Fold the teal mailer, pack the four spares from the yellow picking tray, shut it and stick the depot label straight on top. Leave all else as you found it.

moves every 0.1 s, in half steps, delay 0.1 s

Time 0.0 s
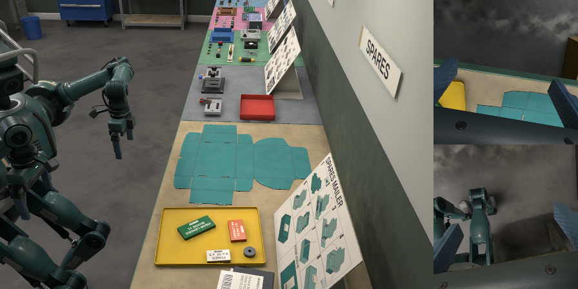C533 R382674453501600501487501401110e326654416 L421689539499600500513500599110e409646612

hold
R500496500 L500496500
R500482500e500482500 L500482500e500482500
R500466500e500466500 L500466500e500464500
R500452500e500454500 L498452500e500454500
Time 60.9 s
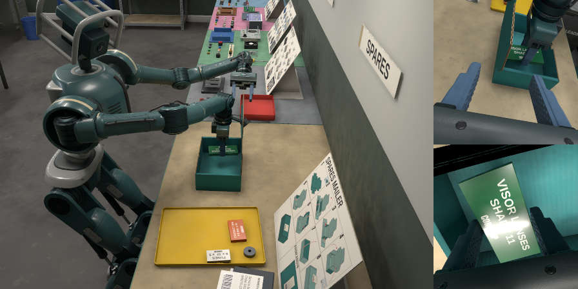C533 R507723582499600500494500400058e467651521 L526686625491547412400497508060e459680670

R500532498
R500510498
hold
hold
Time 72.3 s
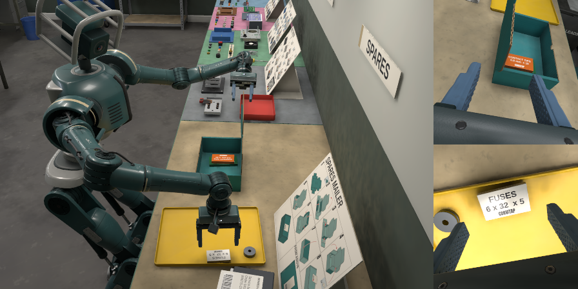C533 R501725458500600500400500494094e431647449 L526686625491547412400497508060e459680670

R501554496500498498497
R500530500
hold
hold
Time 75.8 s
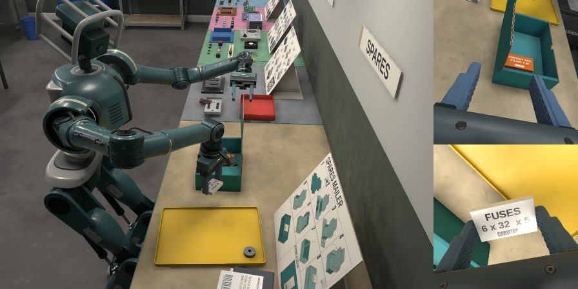C533 R497708519500600500457500410069e447637465 L526686625491547412400497508060e459680670

R540496631502458500500
R548502628500464500500
R551514623500468500500
R547534612502470498500
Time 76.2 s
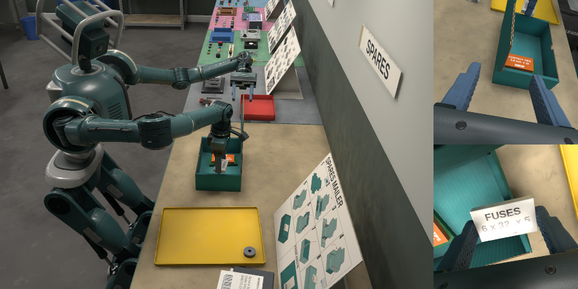C533 R505708544499600499482499402069e459638483 L526686625491547412400497508060e459680670

R530578570502482498500
R515612529500492498500
R505604505e508550522
R503570496500500498514
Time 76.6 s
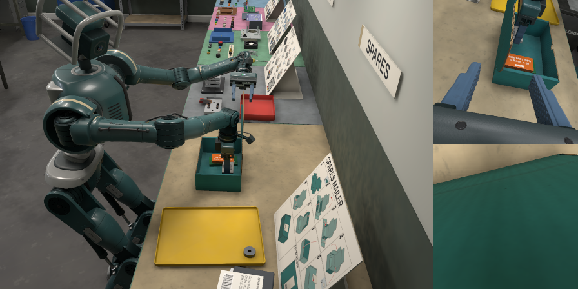C533 R510726557499600500494499400069e466649500 L526686625491547412400497508060e459680670

R501534496
hold
R500500498500502500500
hold
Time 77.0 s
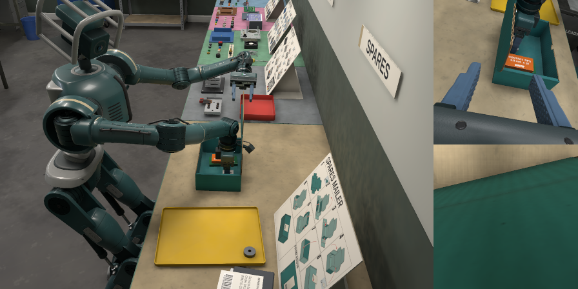C533 R511732557500600500494500400083e466653501 L526686625491547412400497508060e459680670

hold
R500500500
hold
hold
hold
R500500498
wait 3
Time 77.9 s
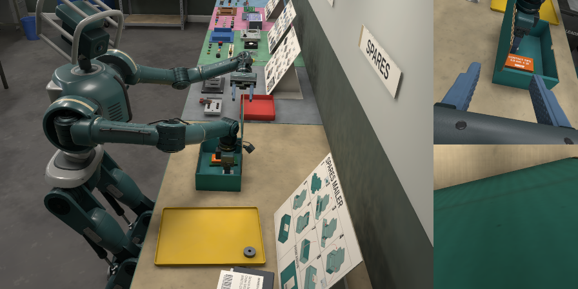C533 R511732557500600500494500400083e466653501 L526686625491547412400497508060e459680670

R500458500
R498412498
R494386487500506500500
R486388467500514500497
